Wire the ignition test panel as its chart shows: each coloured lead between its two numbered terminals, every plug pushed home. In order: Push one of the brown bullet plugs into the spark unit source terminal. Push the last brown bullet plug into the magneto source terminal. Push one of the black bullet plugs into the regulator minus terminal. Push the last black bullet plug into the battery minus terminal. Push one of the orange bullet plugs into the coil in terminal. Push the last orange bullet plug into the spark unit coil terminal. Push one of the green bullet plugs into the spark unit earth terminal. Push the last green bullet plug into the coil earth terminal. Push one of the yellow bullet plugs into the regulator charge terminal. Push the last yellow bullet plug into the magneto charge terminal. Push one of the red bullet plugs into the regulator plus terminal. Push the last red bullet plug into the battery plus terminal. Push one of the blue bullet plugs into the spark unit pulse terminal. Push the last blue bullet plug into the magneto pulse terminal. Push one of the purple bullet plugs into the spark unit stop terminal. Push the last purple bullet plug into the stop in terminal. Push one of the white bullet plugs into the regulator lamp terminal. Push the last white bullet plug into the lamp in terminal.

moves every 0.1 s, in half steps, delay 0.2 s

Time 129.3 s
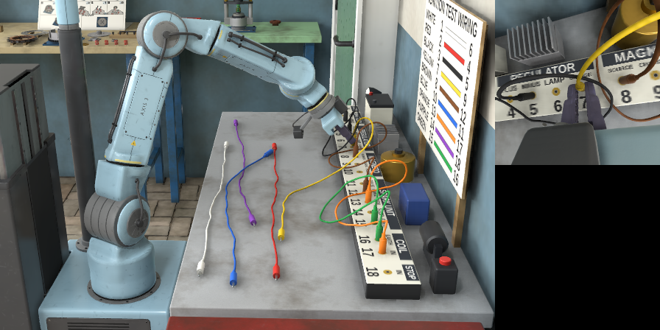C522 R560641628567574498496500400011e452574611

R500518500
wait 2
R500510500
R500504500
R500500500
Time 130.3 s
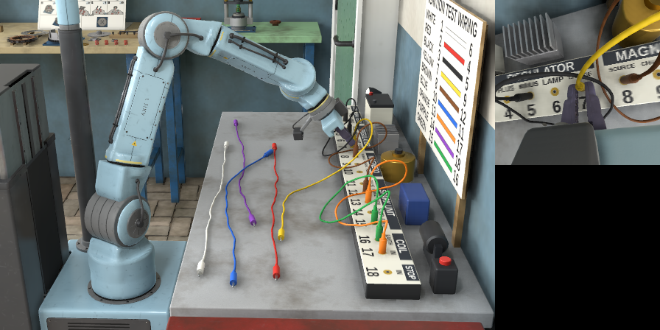C522 R560642628566575497496500400011e453574611

hold
hold
hold
R499500502
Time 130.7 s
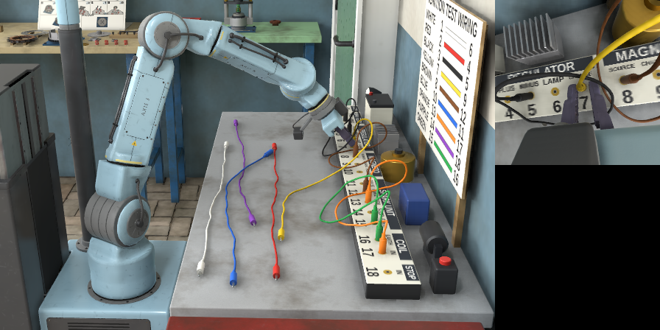C522 R560642628566575497496500400021e453574611

R498500504
R491496504
R482490504
R469476504
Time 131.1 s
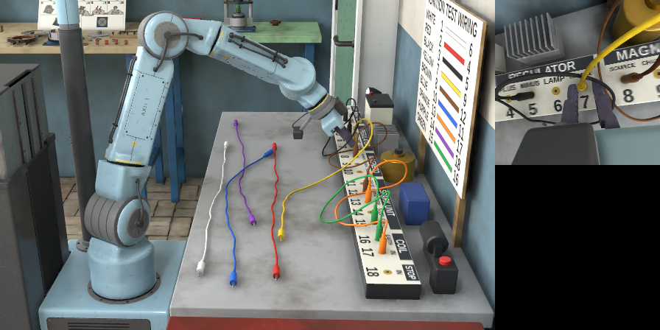C522 R560642629566575497496500400021e452574611

R456460502
R449446502497498505500
R447436502491492513500
R446438494487486520500
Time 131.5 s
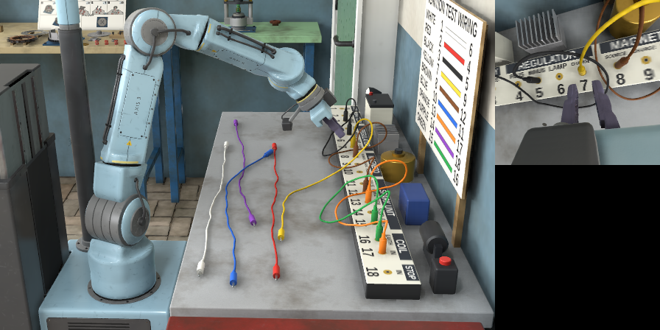C522 R552635629565576497496500400021e446571607

R448442484485482524500
R453454469484482526500
R457468453483482527500
R465480438482482529500
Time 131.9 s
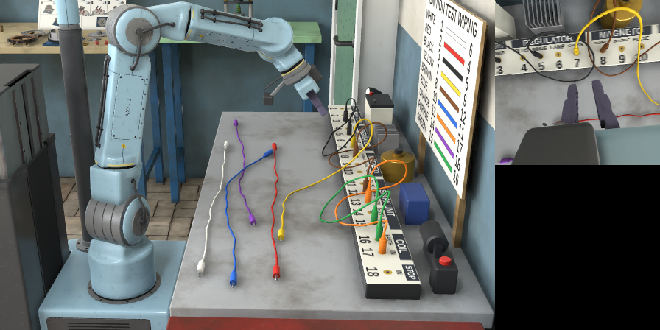C522 R540622627554584496508490401021e439568596

R472492429481482528500
R477502424482482526500
R478506425483482527500
R479508424483482527500
